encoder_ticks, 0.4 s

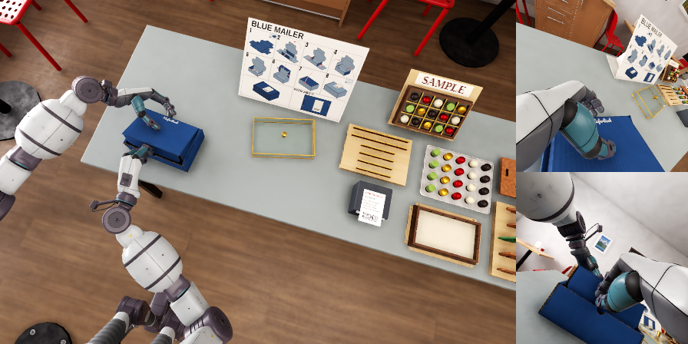R joints 29 10 -55 108 -60 -60 69, 632 130 903, 76 2 -65, 65 1 76, 0, tips 21 50 154, 30 66 155, 5 66 153. L joints 56 33 -36 76 87 -65 33, 775 120 902, -36 -79 -50, -90 16 40, 68, tips 24 -14 153, 30 -103 155, 7 -101 154. Torso joints 519. Base. Camera 375 -328 1936, 29 6 -96, 29 -96 2
2377,2158,1420,3281,1363,1363,2831,0,21,50,154,30,66,155,5,66,153,2687,2425,1638,2914,3034,1314,2428,68,24,-14,153,30,-103,155,7,-101,154,519,0,0,2048

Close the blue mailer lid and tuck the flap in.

2379,2162,1414,3289,1367,1354,2827,1,21,51,154,30,64,155,6,79,158,2675,2429,1641,2929,3026,1333,2410,67,11,-13,152,30,-103,154,6,-99,154,518,0,0,2048
